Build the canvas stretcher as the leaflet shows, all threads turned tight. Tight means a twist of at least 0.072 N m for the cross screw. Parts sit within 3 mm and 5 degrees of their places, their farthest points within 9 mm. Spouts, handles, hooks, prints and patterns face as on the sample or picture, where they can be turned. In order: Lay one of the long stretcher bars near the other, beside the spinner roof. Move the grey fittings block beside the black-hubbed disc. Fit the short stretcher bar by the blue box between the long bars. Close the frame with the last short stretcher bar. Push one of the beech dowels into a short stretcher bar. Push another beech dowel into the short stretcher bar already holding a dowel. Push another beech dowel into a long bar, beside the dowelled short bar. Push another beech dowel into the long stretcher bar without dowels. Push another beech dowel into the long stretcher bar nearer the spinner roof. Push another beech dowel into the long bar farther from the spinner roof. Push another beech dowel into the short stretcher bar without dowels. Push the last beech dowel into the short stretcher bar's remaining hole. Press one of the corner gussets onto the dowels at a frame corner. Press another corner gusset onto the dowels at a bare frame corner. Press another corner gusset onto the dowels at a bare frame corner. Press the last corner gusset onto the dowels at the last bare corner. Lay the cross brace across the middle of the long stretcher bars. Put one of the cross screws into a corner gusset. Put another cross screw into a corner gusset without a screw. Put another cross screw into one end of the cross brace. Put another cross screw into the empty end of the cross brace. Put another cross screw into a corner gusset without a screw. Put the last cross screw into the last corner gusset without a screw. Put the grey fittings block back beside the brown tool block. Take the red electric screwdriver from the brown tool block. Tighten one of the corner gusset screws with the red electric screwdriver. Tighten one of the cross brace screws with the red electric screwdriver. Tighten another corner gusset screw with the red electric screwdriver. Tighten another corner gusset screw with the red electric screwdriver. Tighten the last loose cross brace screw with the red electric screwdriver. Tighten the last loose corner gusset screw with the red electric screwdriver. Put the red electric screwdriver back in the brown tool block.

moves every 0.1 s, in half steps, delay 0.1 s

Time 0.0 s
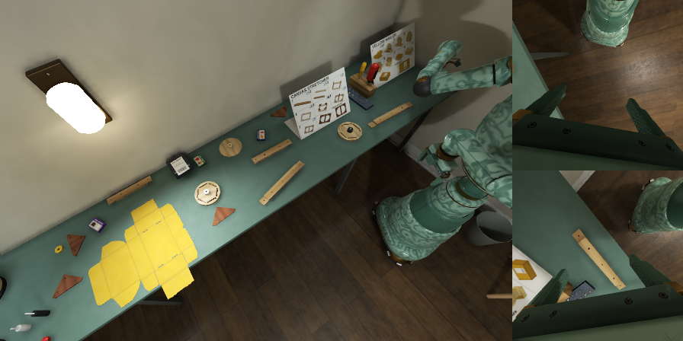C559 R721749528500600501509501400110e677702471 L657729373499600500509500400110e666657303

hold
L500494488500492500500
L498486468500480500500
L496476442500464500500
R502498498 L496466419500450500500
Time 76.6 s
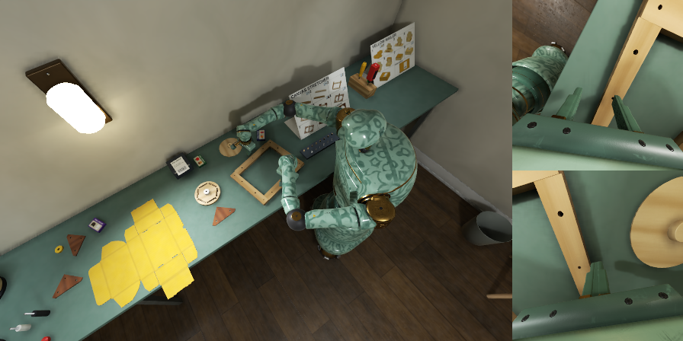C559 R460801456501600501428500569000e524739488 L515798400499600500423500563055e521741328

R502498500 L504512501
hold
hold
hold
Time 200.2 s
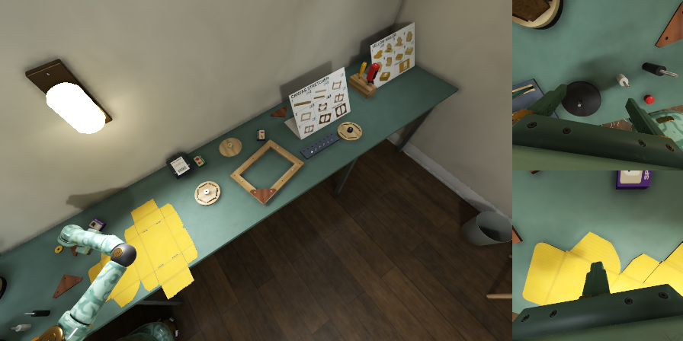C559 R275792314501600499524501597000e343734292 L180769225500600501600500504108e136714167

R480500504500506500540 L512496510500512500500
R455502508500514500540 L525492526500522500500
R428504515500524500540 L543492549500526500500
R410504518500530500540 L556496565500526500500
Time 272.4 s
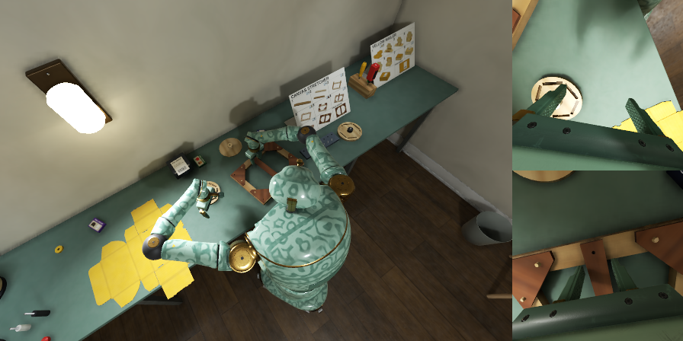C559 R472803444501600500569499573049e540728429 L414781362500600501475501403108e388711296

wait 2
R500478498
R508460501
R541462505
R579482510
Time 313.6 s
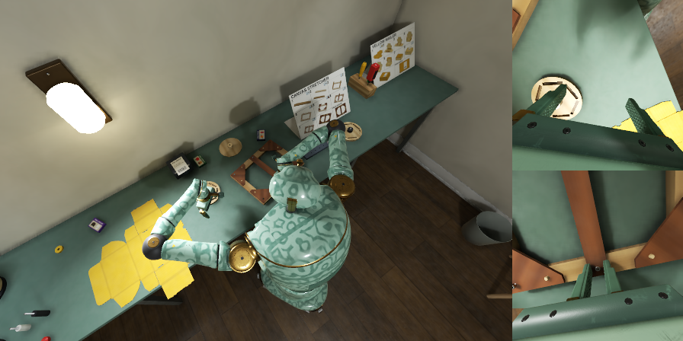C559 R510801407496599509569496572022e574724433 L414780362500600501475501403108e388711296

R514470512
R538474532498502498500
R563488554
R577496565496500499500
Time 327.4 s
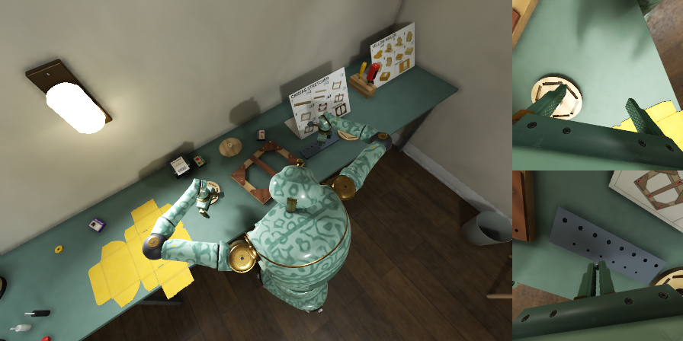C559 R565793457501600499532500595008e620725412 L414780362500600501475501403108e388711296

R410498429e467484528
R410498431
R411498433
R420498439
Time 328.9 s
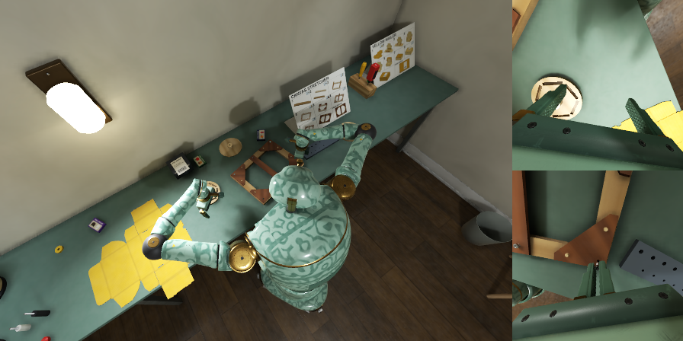C559 R537794436501600499532500595008e605721423 L414780362500600501475501403108e388711296

R502506502505500507500
R502508502508500513500
R504508499509500515500
R502508500506500511500
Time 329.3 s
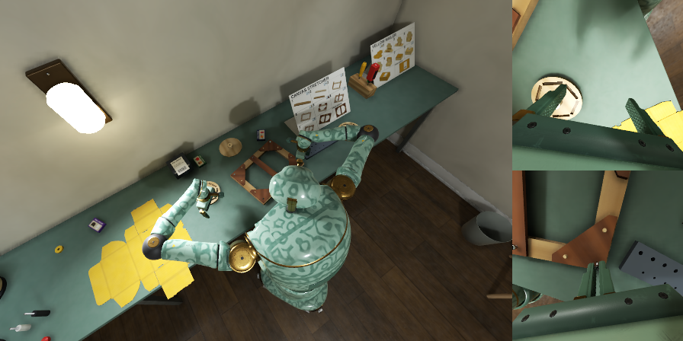C559 R537796436495600503532498595008e608723421 L414780362500600501475501403108e388711296

R502508500
R500510500500500502500
R500510500
R502510500
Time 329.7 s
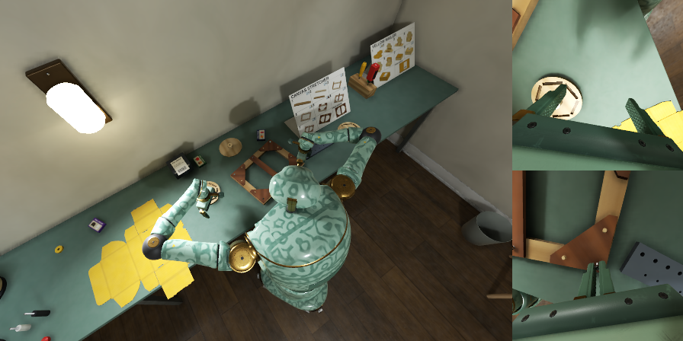C559 R537798436491600505532498595008e611724419 L414781362500600501475501403108e388711296

R502512500
R502512500
R500510500
R500508500
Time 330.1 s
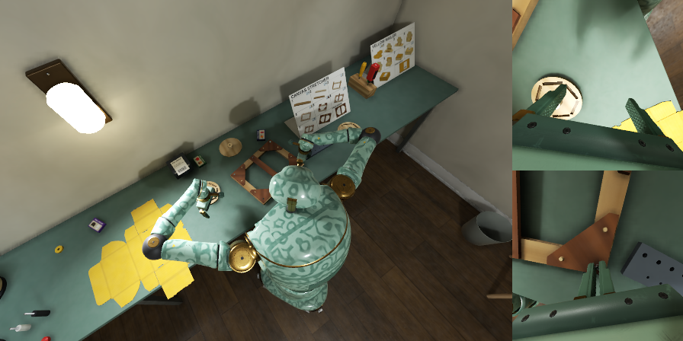C559 R538800436491600505532498595008e611725419 L414780362500600501475501403108e388711296

hold
hold
hold
R500500500500500500514
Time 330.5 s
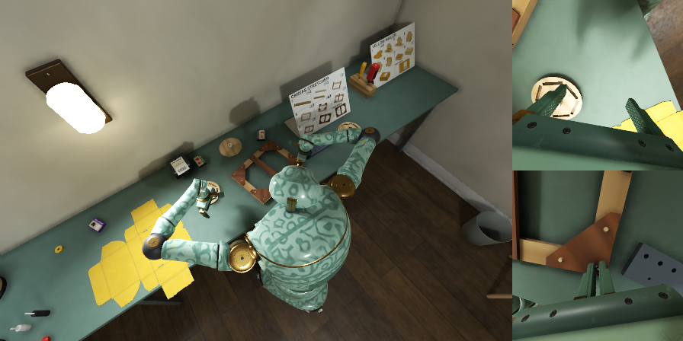C559 R538801436491600505532498595008e611725420 L414780362500600501475501403108e388711296

hold
hold
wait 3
R502480500502496500500
R505464503502488498500
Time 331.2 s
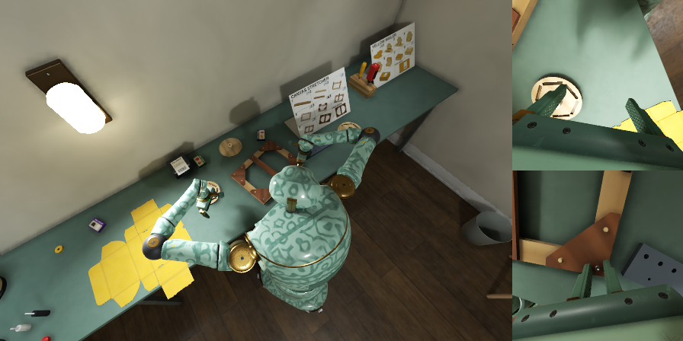C559 R538802436491600505532498595022e610725420 L414780362500600501475501403108e388711296

R512464512501468494500
R521476527501448492500
R537486548500438490500e507486495
R550490564498438490500e511488492
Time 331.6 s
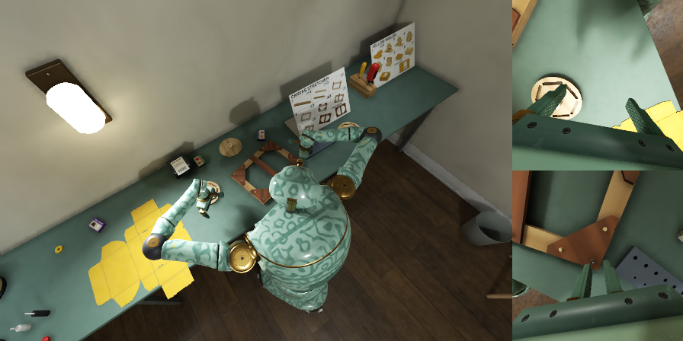C559 R541795440494600503506497600022e612723418 L414781362500600501475501403108e388711296

R556494571498436490500e507492495
R553496566499436492500e504494497
R543502555499442492500
R531506539499456494500
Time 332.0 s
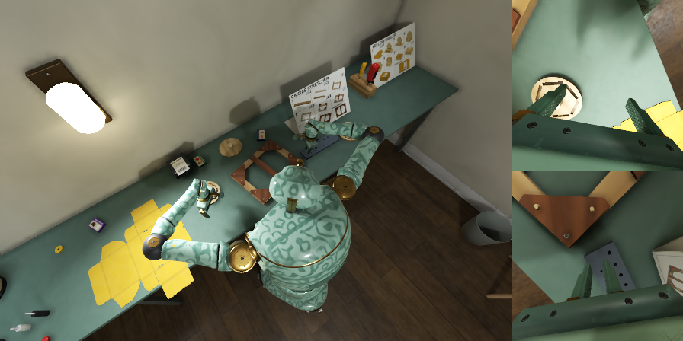C559 R551794452498600500466499594022e613722418 L414781362500600501475501403108e388711296

R520512523499474496500
R510514508
R502510502
hold
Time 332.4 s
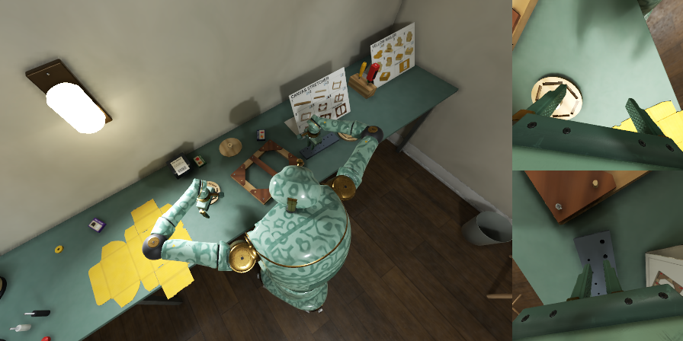C559 R555796458501600498447502585022e612722418 L414780362500600501475501403108e388711296

hold
hold
R500498498500500500540
R500500498500500500540
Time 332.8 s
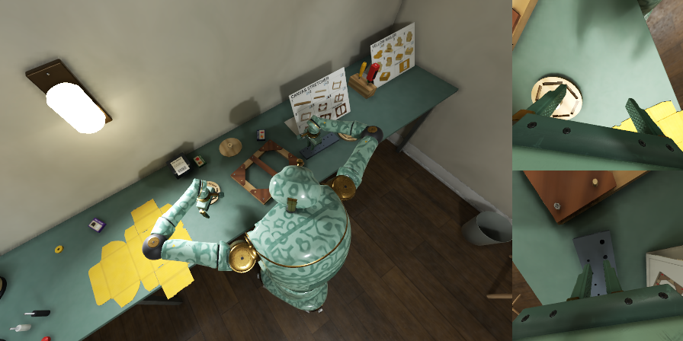C559 R555797458501600499447502585022e612722418 L414780362500600501475501403108e388711296

R500500500500500500540
R500500500500500500528
hold
hold
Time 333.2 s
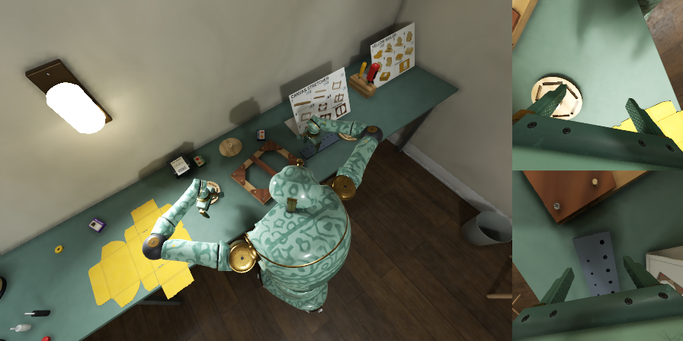C559 R555797458501600499447502585090e612722419 L414780362500600501475501403108e388711296

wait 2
R500514498
R499530496
R501538496
R502536498
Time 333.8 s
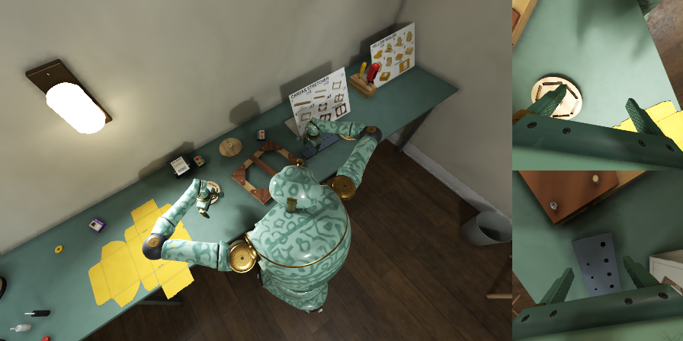C559 R555801458501600499447502585090e611723419 L414780362500600501475501403108e388711296

R500530500
R500524500
hold
hold
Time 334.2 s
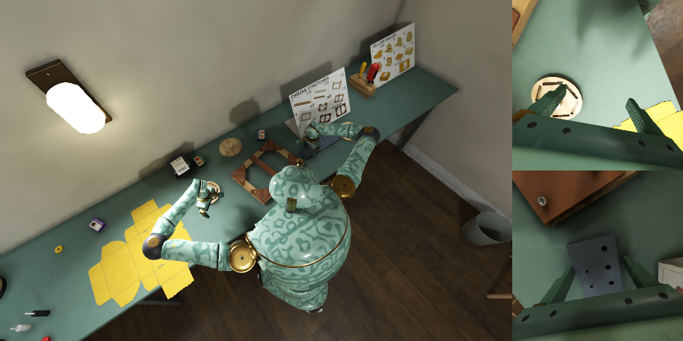C559 R555807458501600498447502585090e610725420 L414780362500600501475501403108e388711296

R500498498
hold
R500500500500500500460
R502500500500500500460
R502498500500500500460
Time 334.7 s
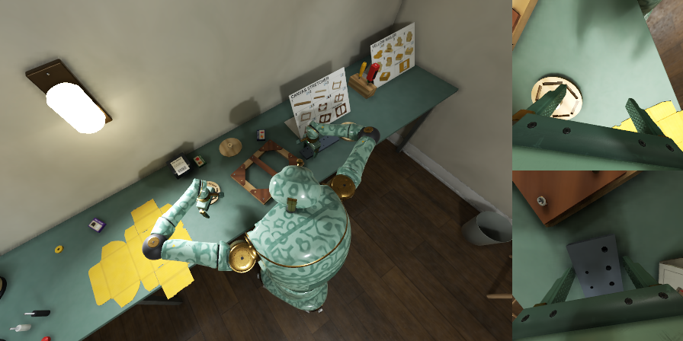C559 R555807458501600499447502585073e610725420 L414780362500600501475501403108e388711296

R502498498500500500490
R500498500500500500490
R500498500500500500490
hold
hold
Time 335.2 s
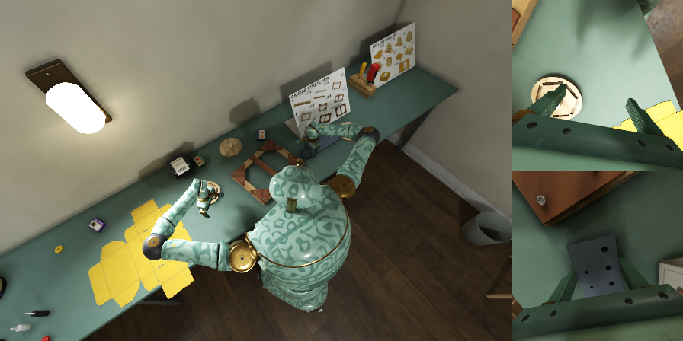C559 R555807458501600499447502585072e610725420 L414780362500600501475501403108e388711296

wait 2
R500478498
R499456496500496500500
R496434487502476500500
R493420473502458500500
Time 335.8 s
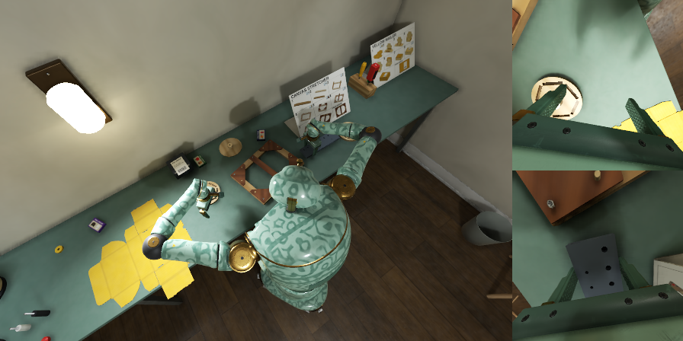C559 R555802457500600499445501584072e611724419 L414780362500600501475501403108e388711296

R489412461500452500500
R487410452500456498500e516476487
R486410446500462498500e512476490
R486408444500466498500e510476488
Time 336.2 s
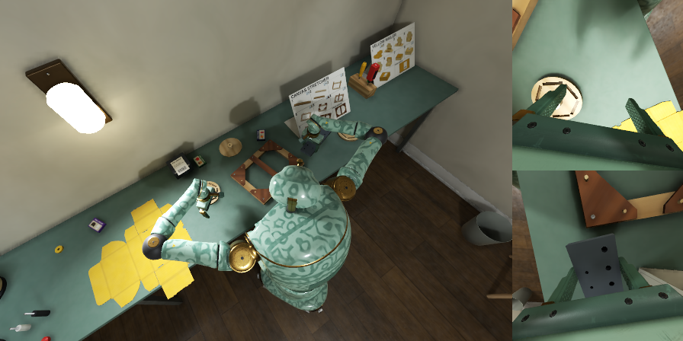C559 R552784449501600499421501562072e615720416 L414780362500600501475501403108e388711296

R485410442500462500500e504476491 Le498498500
R484410444500458500500
R483410442500456498500
R483410442500454498500
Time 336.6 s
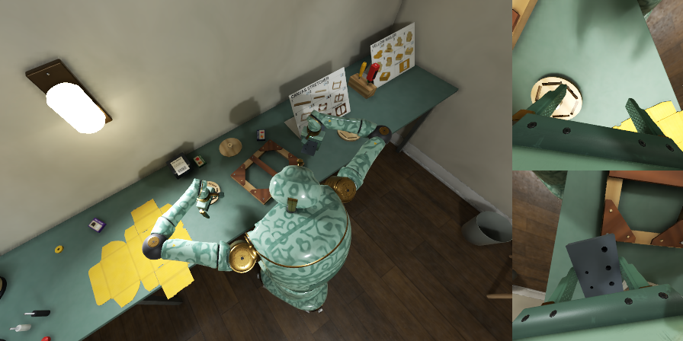C559 R549765438500600499407500538072e617715413 L414781362500600501475501403108e388710296

R484410444500454498500
R484412446500456500500
R487422452500462500500
R491436459500468500500
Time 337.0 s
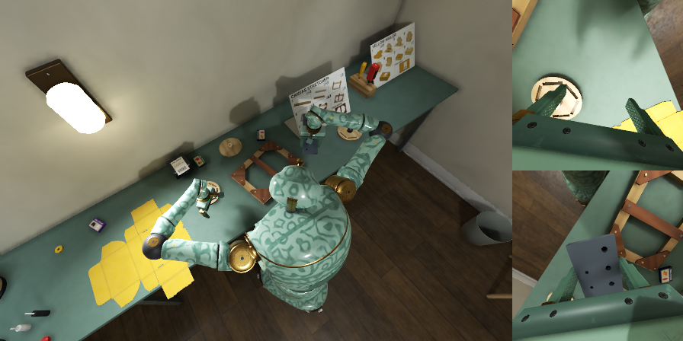C559 R546747427501600499400501507072e615708413 L414781362500600501475501403108e388710296

R493456473500478500500e488484502
R495472483500486500500e489492504
hold
R499494496
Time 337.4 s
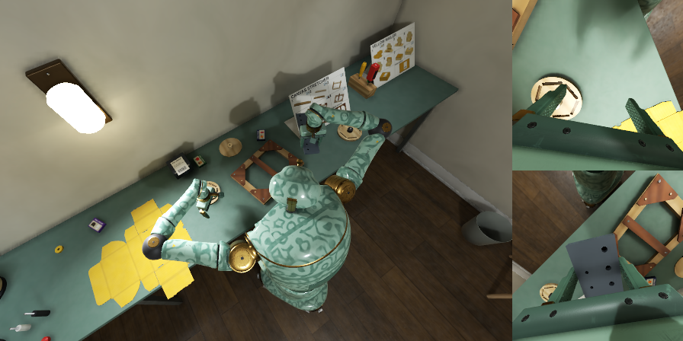C559 R544739422501600498400501492072e613704413 L414781362500600501475501403108e388711296

hold
hold
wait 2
B500499500
B500496501
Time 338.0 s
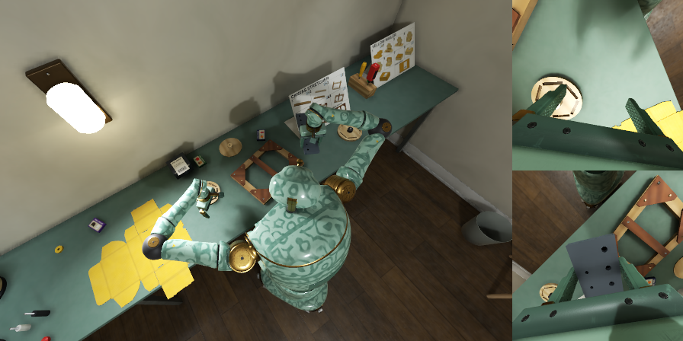C559 R544739421501600498400501492072e613704413 L414780362500600501475501403108e388710296

B499492501
B499487502
B498482502
B498477503
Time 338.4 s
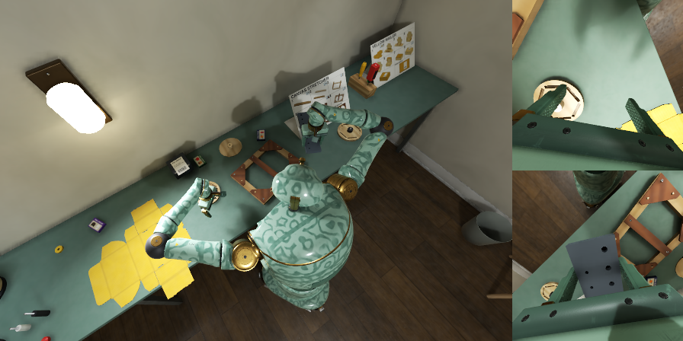C559 R547739423501600498400501492072e615704415 L417780363500600501476501403108e391711297

B498473503
B497470504
B497466505
B497462505
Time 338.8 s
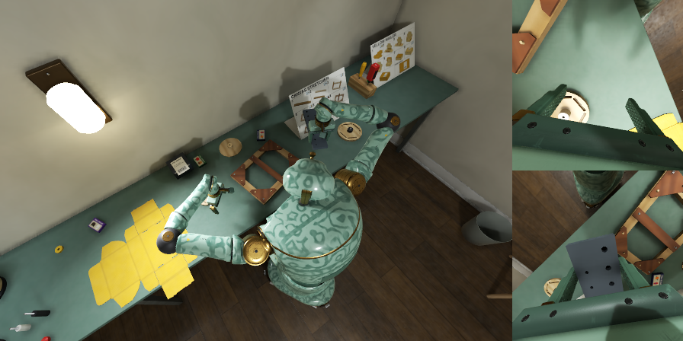C559 R556739429501600498400501491072e624704421 L427781368500600501477501403108e400710300

B497457505
B496454506
B495451507
B495449507
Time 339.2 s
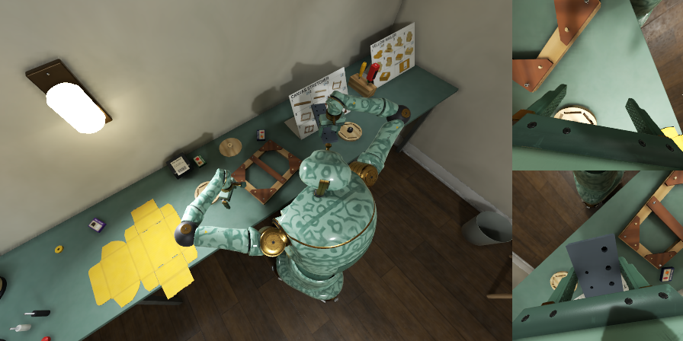C559 R570739438501600498401501489072e637704431 L442781375500600501478501402108e415711307

B496446507
B496443507
B495441508
B494439508
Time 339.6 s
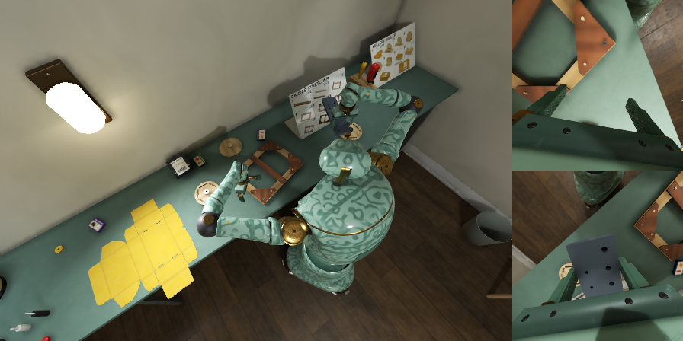C559 R587739450501600498401501487072e654704444 L460781384500600501480501402108e435710315

B495438508
B495437508
B495436509
B494436509
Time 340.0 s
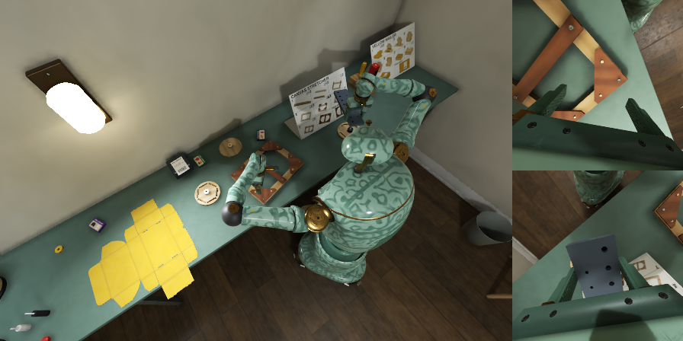C559 R607739464501600498401501485072e674704459 L481781395500600501483501402108e458710325

B495436508
B495436508
B495436508
B494437509
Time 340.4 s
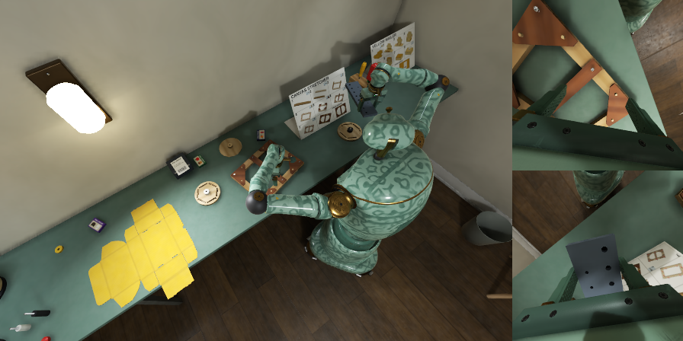C559 R627739478501600498402501482072e693704475 L503781406500600501485501401108e481710336

B495439508
B495440508
R500498500502500500500 B495442507
B495444507
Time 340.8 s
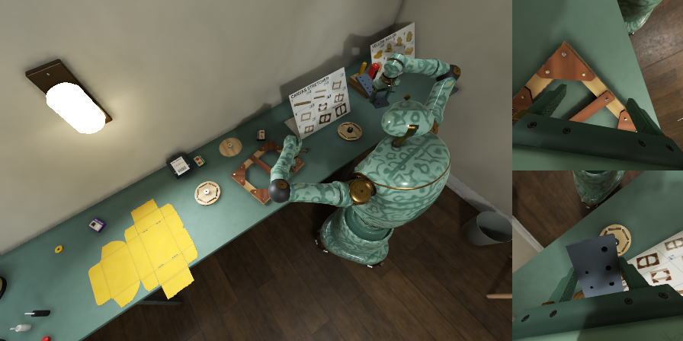C559 R645739493501600498402501480072e712704491 L523781418500600501487501401108e503710347

B496447507
B496449507
B496452507
B496456506
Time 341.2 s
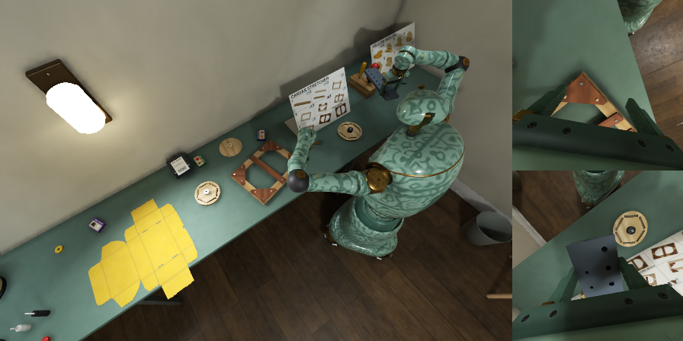C559 R661739505501600499402501478072e728704506 L540781428500600501489501401108e522710357

B496459505
B497463505
B497466505
B497471504
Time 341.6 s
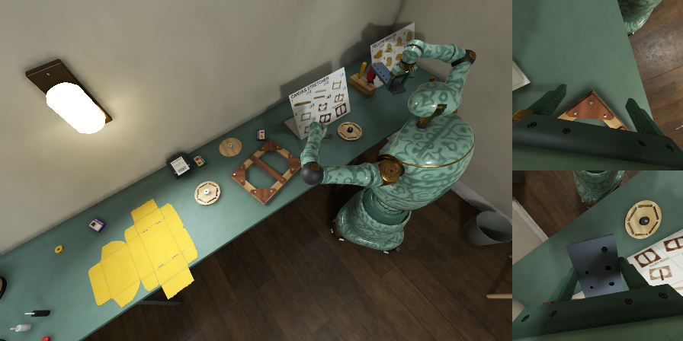C559 R672739515501600499403501476072e740704517 L553780436500600501491501400108e537710365

B498475503
R500498498 B499480502
B499484502
B499489502
